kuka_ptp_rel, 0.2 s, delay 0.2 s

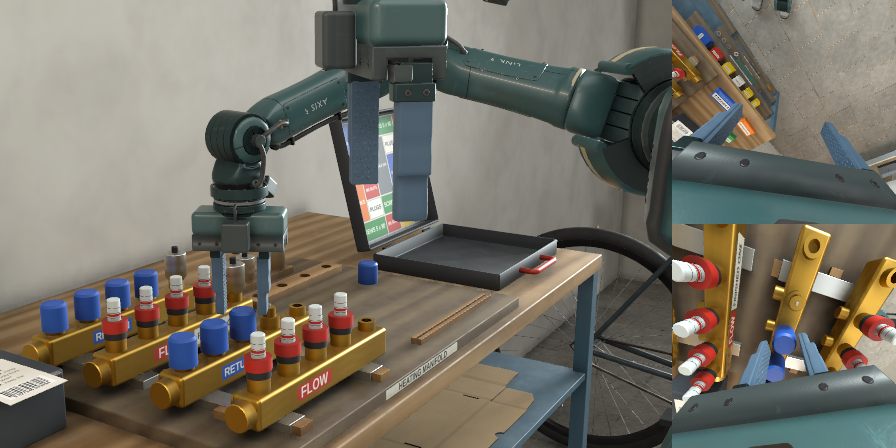R joints 108 37 -123 76 -71 73 137, 555 -269 115, 0 0 -100, -97 26 0, 41. L joints 134 33 -119 74 -55 98 -146, 505 230 362, 0 0 -100, 0 100 0, 110. Torso joints 421. Base. Camera 660 817 480, -20 -95 -24, -98 20 0

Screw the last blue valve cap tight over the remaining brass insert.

R: PTP_REL {A1 3.16, A2 6.72, A3 -1.18, A4 5.46, A5 -1.62, A6 1.13, A7 -14.70}
R: GRIP(49.5)
L: PTP_REL {A1 0.00, A2 0.09, A3 -0.02, A4 0.10, A5 -0.03, A6 -0.05, A7 0.00}
